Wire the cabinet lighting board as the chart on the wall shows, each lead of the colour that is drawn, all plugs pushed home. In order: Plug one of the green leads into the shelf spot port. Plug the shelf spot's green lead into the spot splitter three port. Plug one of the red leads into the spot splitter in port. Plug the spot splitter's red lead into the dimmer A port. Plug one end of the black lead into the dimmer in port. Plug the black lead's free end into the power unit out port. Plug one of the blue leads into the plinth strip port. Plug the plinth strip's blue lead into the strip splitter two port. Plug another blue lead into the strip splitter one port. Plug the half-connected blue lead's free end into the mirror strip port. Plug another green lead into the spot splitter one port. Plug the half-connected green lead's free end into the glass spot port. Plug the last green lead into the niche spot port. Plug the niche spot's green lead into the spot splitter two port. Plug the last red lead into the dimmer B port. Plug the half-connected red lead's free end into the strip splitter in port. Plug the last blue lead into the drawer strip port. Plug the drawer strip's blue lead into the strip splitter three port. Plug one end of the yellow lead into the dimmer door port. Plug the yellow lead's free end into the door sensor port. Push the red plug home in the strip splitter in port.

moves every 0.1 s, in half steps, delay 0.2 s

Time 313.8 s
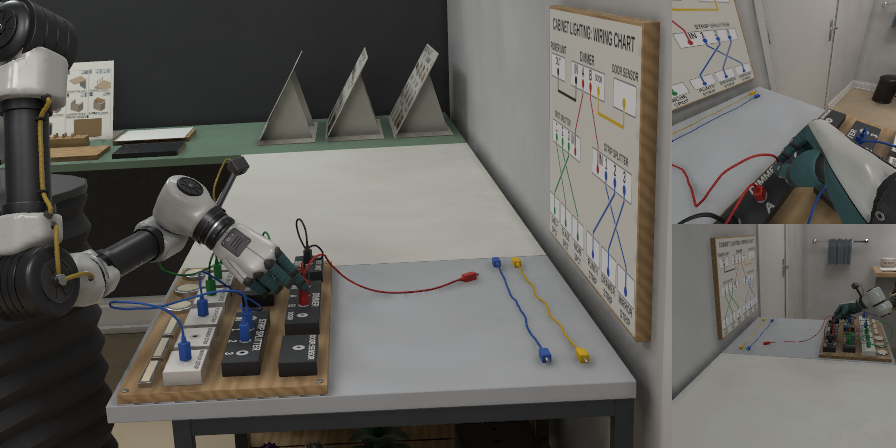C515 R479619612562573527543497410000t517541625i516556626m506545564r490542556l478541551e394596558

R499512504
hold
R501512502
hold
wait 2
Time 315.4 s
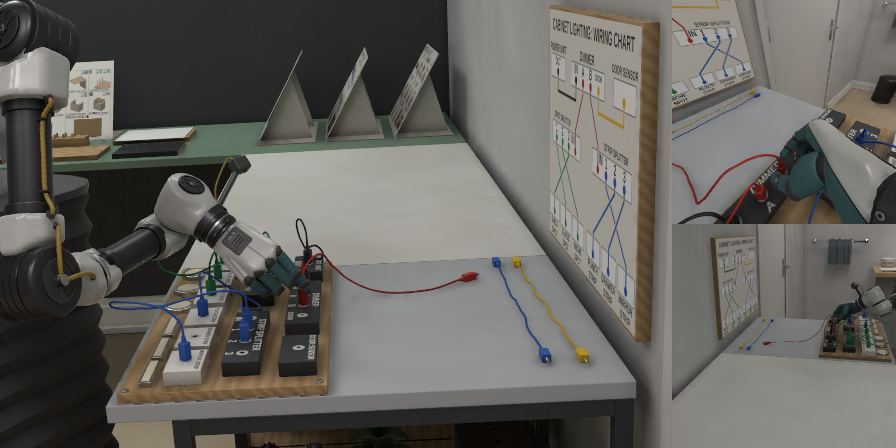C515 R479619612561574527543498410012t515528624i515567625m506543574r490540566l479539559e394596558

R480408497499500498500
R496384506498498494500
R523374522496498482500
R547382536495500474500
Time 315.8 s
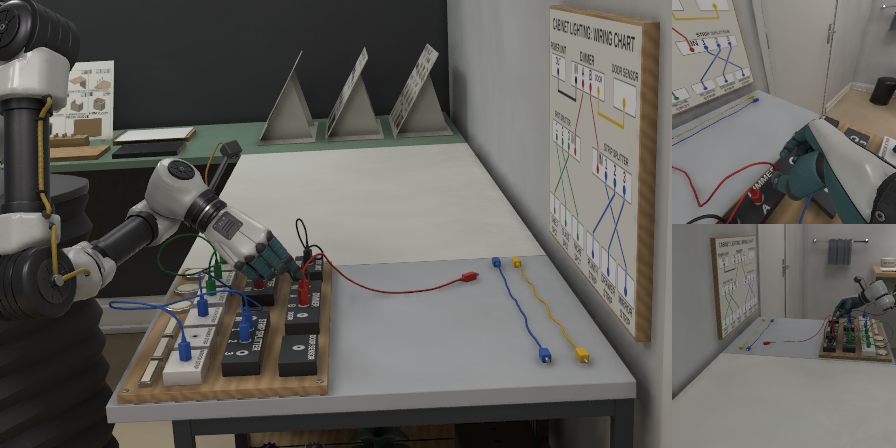C515 R476610611562574527543497410012t515528624i515566625m506543574r490540566l479539559e392596557

R574404552499496473500
R595430564503492480500
R610456571503492490500
R617472573504496499500
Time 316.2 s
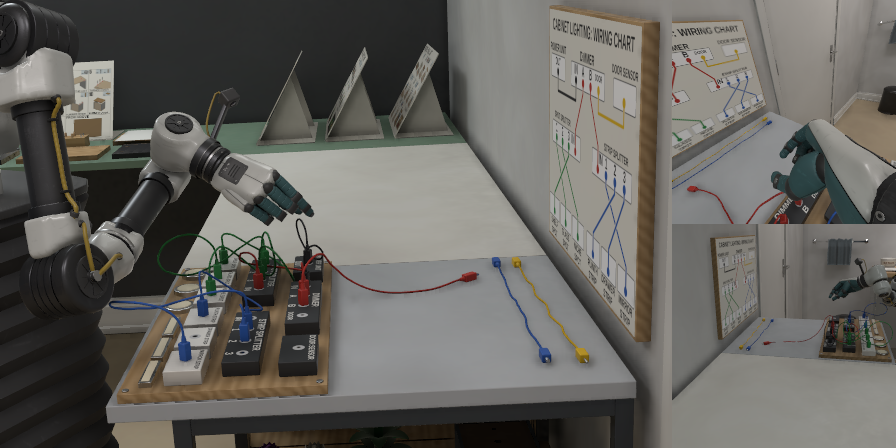C515 R484588616570566527543490410011t515528624i515566625m506543574r490540566l479539559e406598566

R620484574503498508500
R620492574503500514500
R620502574504502524500
R619514572506504530500
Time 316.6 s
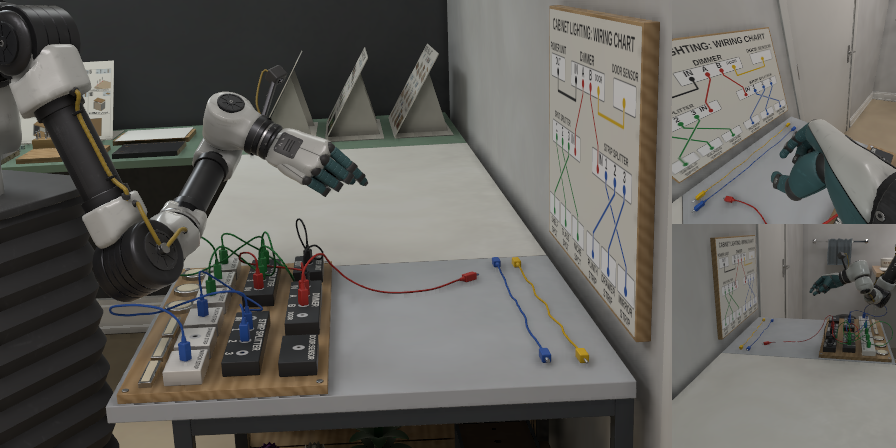C515 R506582629571563531546491412011t515528624i515566625m506543574r490540566l479539559e427594577

R611532567507504531500
R597550559508502529500
R579578548508500523500
R560596538510500516500
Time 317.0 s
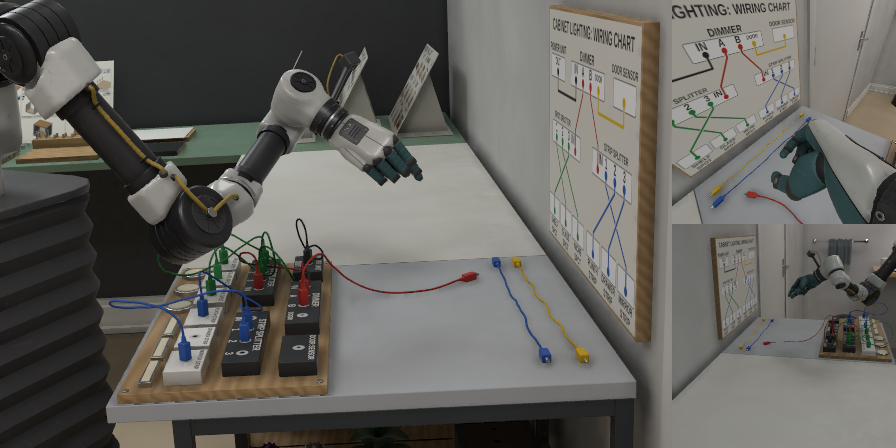C515 R528584643560574531545501411011t515528624i515566625m506543574r490540566l479539559e442587596

R542600528508500510500
R528588520506500506500
R513556512
R502524506503500501500
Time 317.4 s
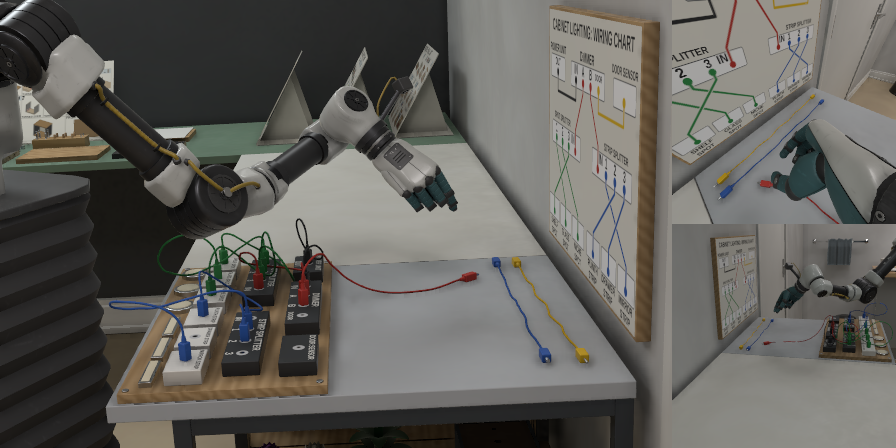C515 R542601651551579535544512411011t515528624i515566625m506543574r490540566l479539559e446582607

R496504501
hold
hold
hold
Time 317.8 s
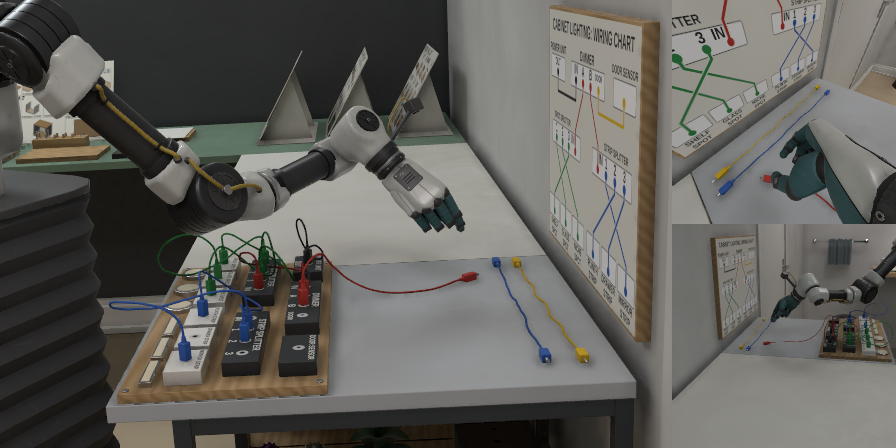C515 R544608652550579536543514411011t515528624i515566625m506543574r490540566l479539559e446582609

hold
R495496498
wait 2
R497496499
hold
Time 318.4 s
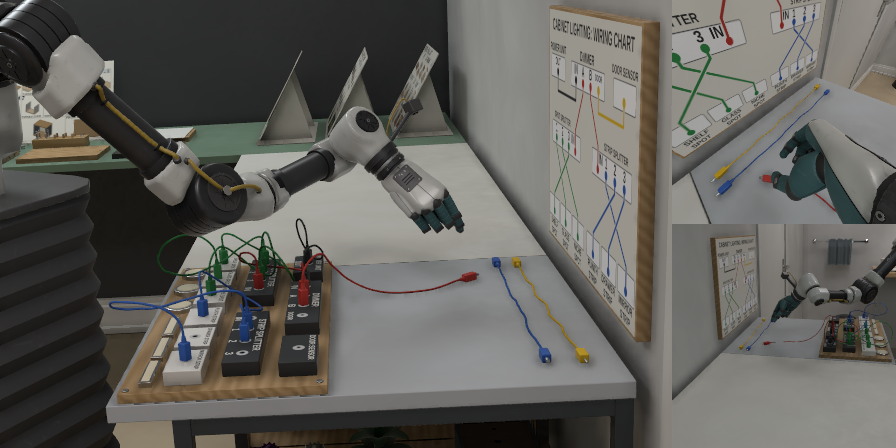C515 R543608652549579536543514411011t515528624i515566625m506543574r490540566l479539559e445582609

hold
R497496497
R499496490500502500500 B500500503
R500496481 B500500506
R503496473499504498500 B500500509
R504496464499506498500 B500500512
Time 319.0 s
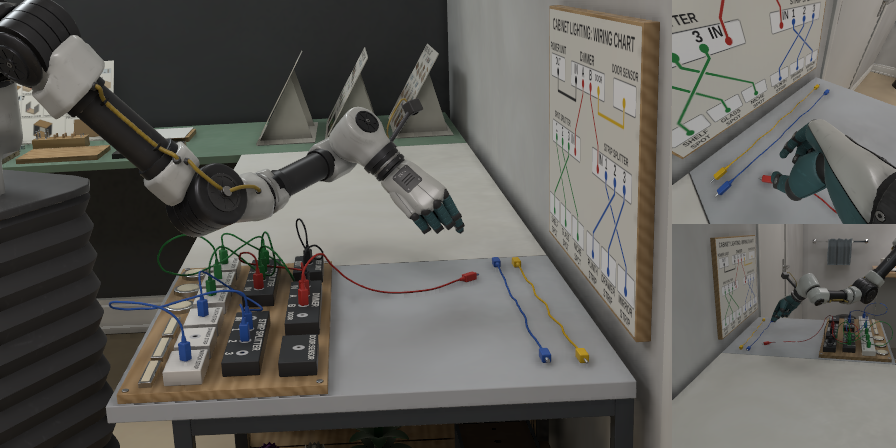C515 R543609652549579536543514411011t515528624i515566625m506543574r490540566l479539559e445582608

R504496456500508500500 B501500515
R505496449500508500500 B501499517
R508494444500508500500 B500499519
R508498438500508500500 B500500521
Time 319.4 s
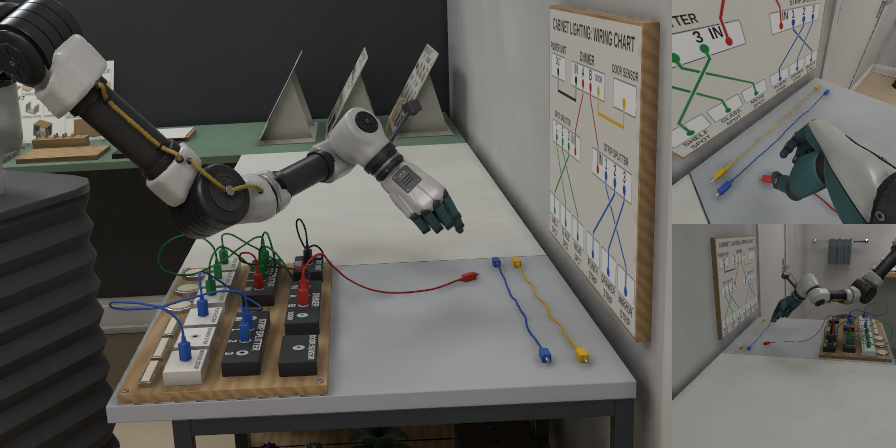C515 R543609652550579536543514411011t515528624i515566625m506543574r490540566l479539559e447583607

R508494433500510500500 B501500522
R508494432500510500500 B501500523
R509496431500510500500 B500500523
R509498431500510500500 B500499523
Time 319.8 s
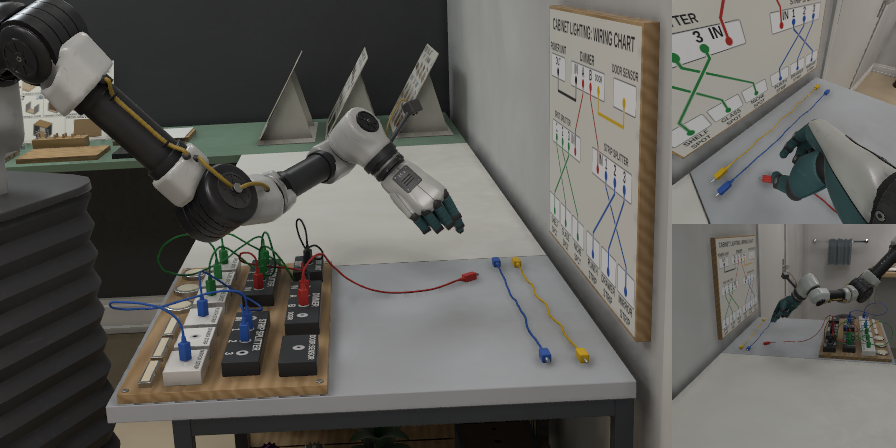C515 R543608652550579537543514411011t515528624i515566625m506543574r490540566l479539559e450582603

R508496432500512500500 B501499523
R510496433500512500500 B501500523
R508496438500510500500 B500500522
R505494443500508500500 B500500520
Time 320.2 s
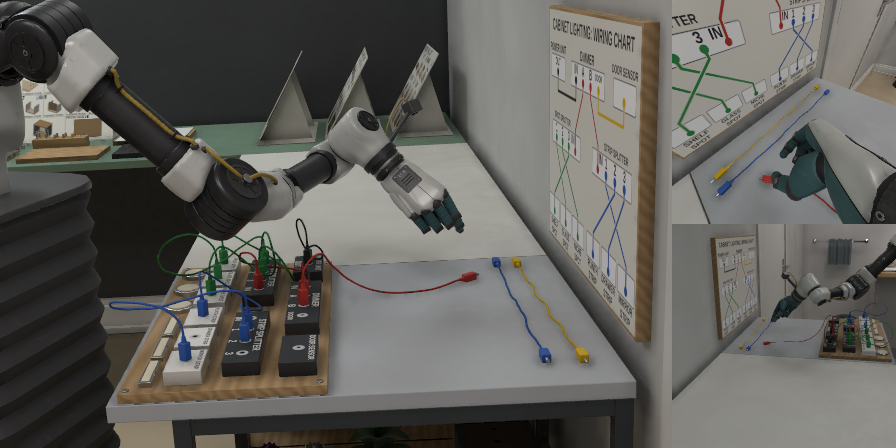C515 R543608652550579537543514411011t515528624i515566625m506543574r490540566l479539559e455579598

R506496445500508500500 B500499518
R507496453500506500500 B501500515
R506496462500506500500 B500500513
R503496471 B500500510
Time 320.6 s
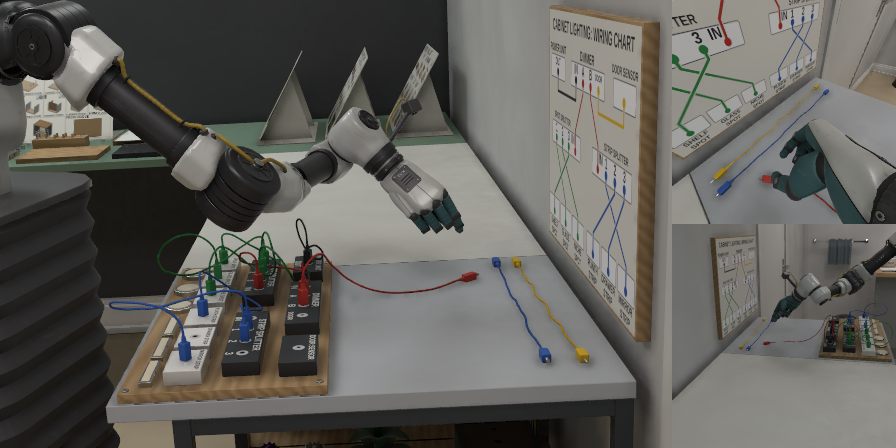C515 R543608652550578536543514411011t515528624i515566625m506543574r490540566l479539559e460574592

R501496478498504501500 B500499507
R499496485 B500500504
hold
R497496499
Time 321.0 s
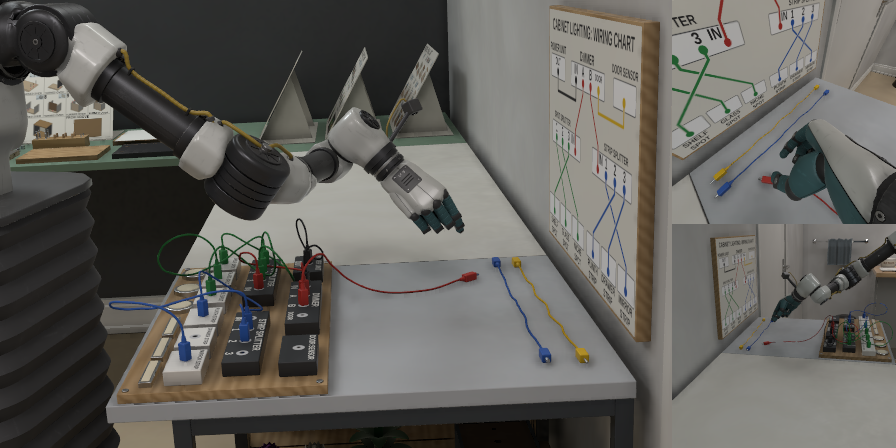C515 R543608651550579536543514411011t515528624i515566625m506543574r490540566l479539559e463570590

hold
hold
R498510505492492501500
R495524510483484500500
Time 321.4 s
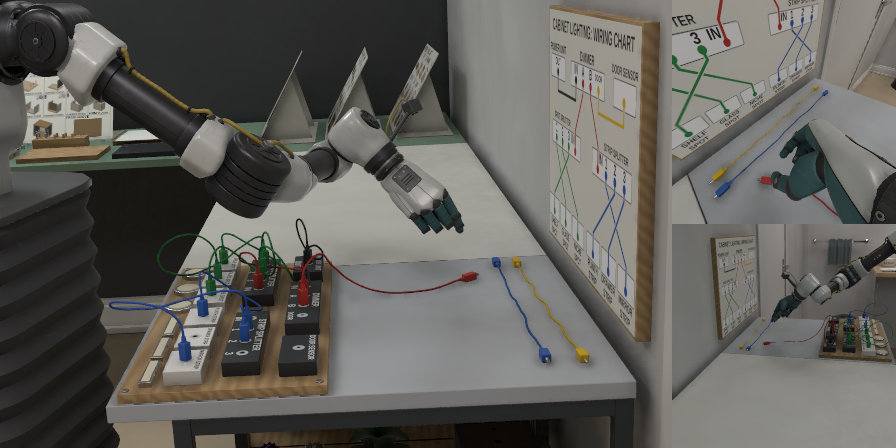C515 R543608651550579536543513411011t515528624i515566625m506543574r490540566l479539559e464569589

R496540512477476502500
R496546508475476502500
R499548503484482502500
R498546501
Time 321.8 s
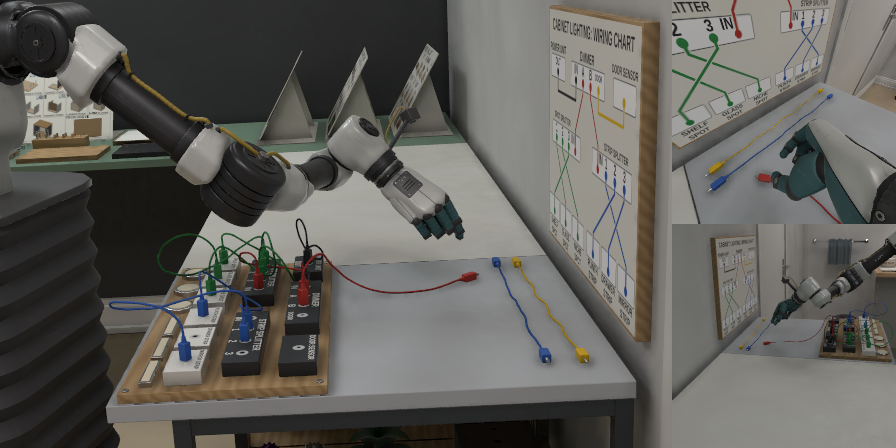C515 R543613652546582533550506414011t515528624i515566625m506543574r490540566l479539559e461574593

R498528501
R498510501499500498500
hold
R497496499
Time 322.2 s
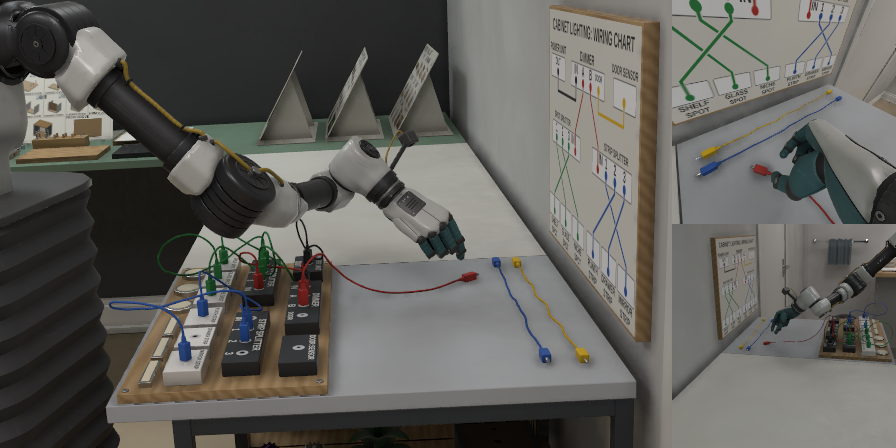C515 R543622652543585530557500418011t515528624i515566625m506543574r490540566l479539559e457578596

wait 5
R498496501
hold
R499496503
hold
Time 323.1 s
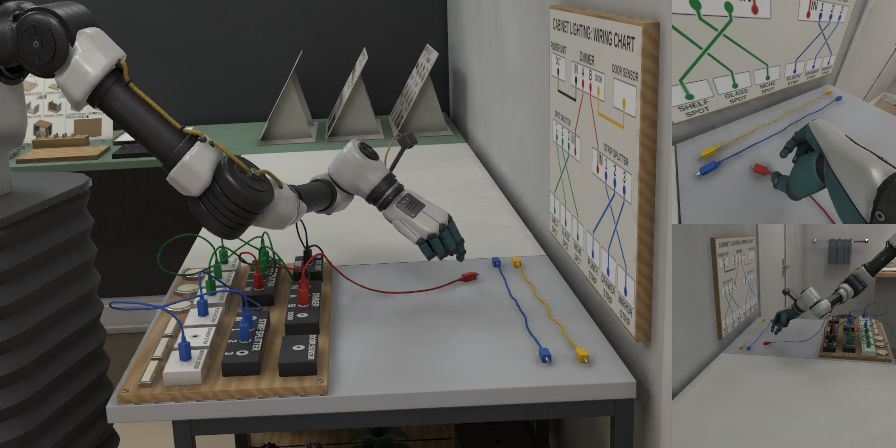C515 R543622653544585530557500418011t515528624i515566625m506543574r490540566l479539559e456579596

R498496501
hold
R505504502
R517518513
R526534518500502500500
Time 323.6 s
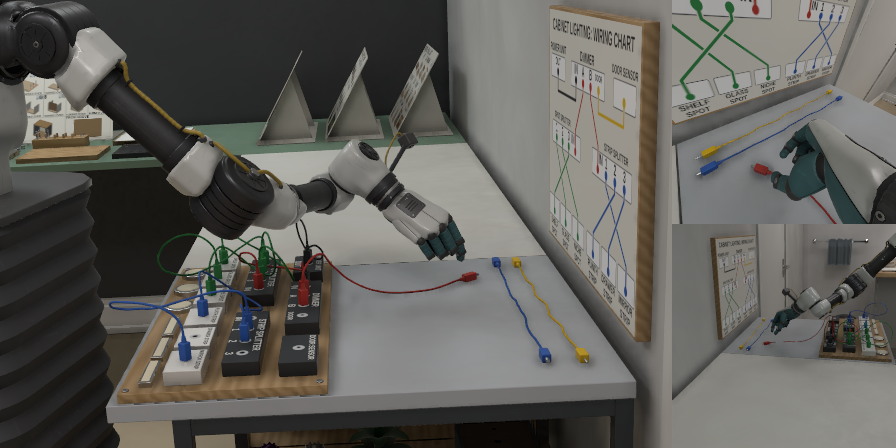C515 R543622653544585530557500418011t515528624i515566625m506543574r490540566l479539559e456579596

R527542522
R519542517
R510536511
R504526505
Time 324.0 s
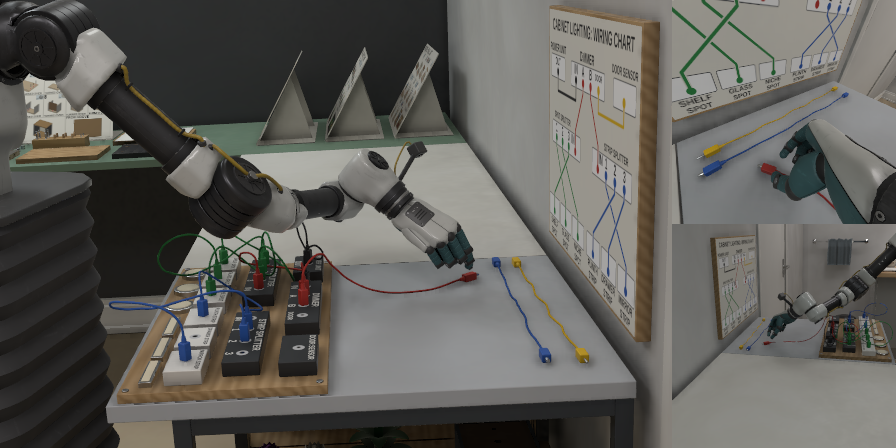C515 R548628655544585530556500417011t515528624i515566625m506543574r490540566l479539559e455581605

hold
Rt500504500i500496500
hold
hold
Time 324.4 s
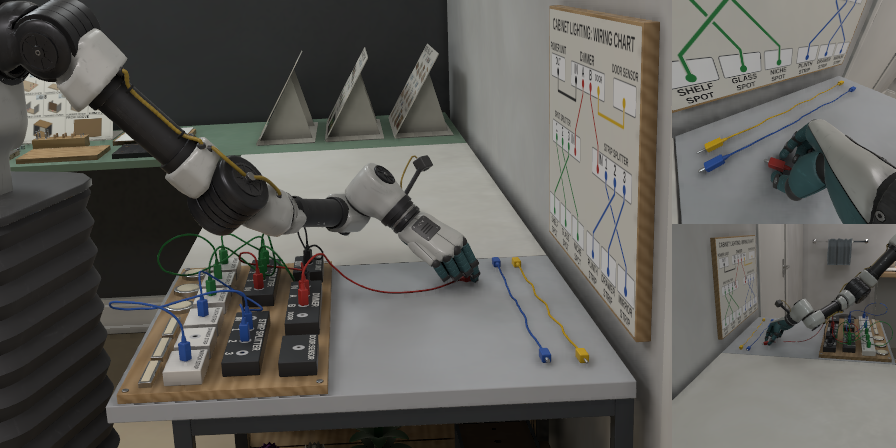C515 R550633657544585530556500417011t516528624i515566625m506543574r490540566l479539559e453582611

Rt499504500i500496500
Ri500496500
R497500497500500500500t499504500i500496500
Rt499505500i501496500
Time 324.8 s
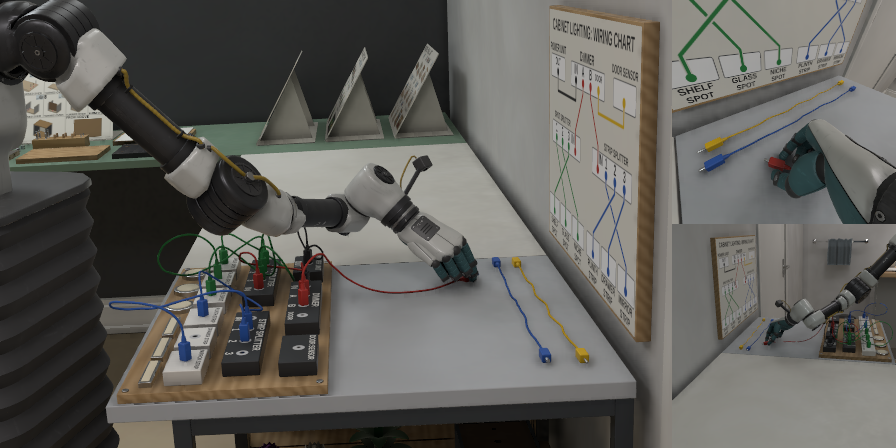C515 R549633657544585530557500418006t516531624i515561625m506543574r490540566l479539559e453582611

Ri500499500
Rt499504499i501497499
Rt499509497i501491497m500500497r500500498l500500498
Rt499514495i502486495r500500497l501500497
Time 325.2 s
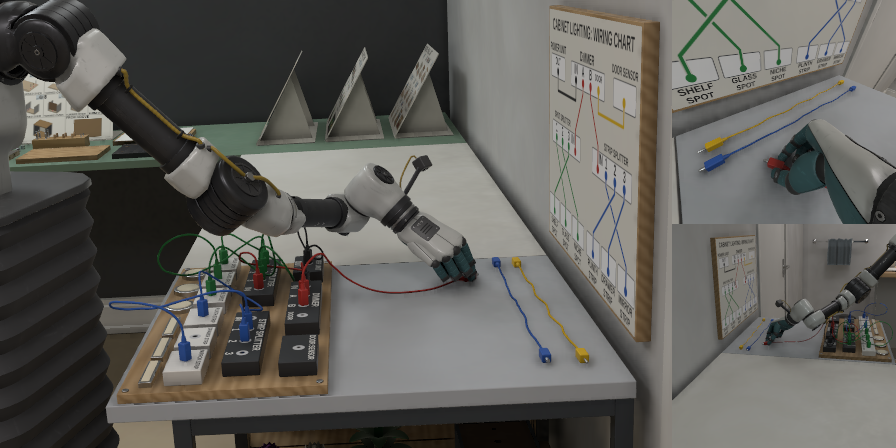C515 R549633657544585530557500418003t517533625i516559626m506543574r490540566l479539559e453582611

Rm500500497r500500497
R496486495t499515495i502486495m500500497r500500497l501501497
R491466493m500500497r500500497
R486430490494494500500t500512496i502488496m500500497r500500497l500500498
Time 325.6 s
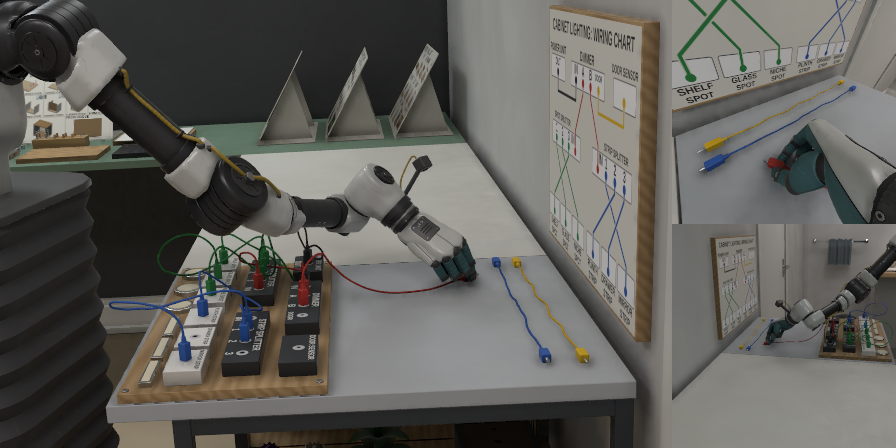C515 R549633657544585530557500418001t517534624i516557625m506544571r490540563l479539557e453582611

R479396488482484502500t501508498i501492498m500500497r500500497l500500498
R474370486466476501500t501507498i501493498m500500497l500500498
R470358487455470499500t501509498i501491497m500500497r500501498l500501498
R466358489446468498500t501510497i502490496m500500497r500501498
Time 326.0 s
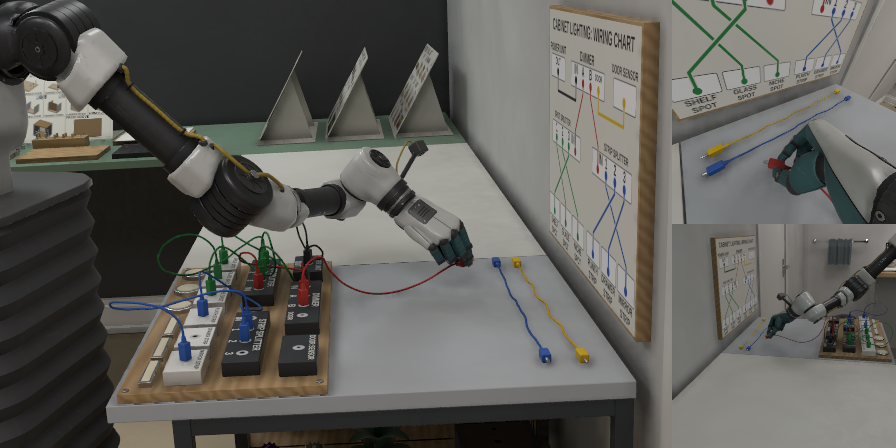C515 R547623655542586528560497420001t515535624i516558626m507544568r490540560l479540554e456580603

R460364489440470494500t501512496i502488496l500501499
R452382485437470489500t501514495i502488495m500501498r500501499l500501499
R441406478438470480500t502515495i502486495r500501499
R433430473439470473500
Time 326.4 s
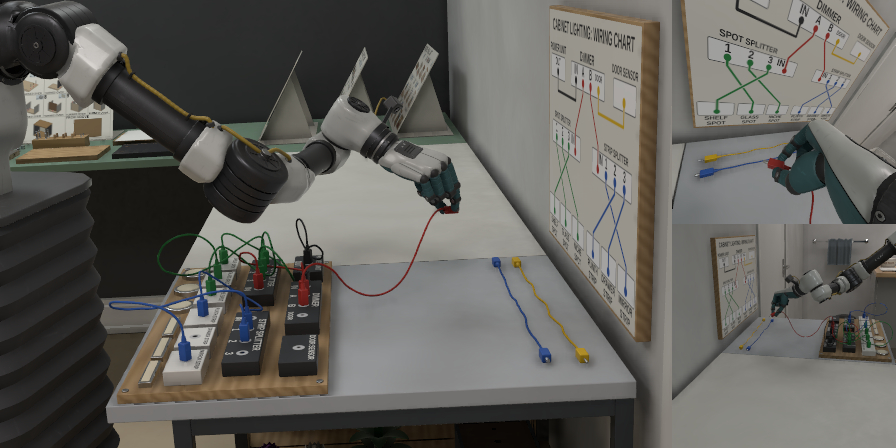C515 R541598652540591507573472438001t516534625i516557625m507544564r490541557l478541552e463572595

R423450470441472470500r499501499
R414464467439474471500
R404474462436478474500
R392482453432480477500
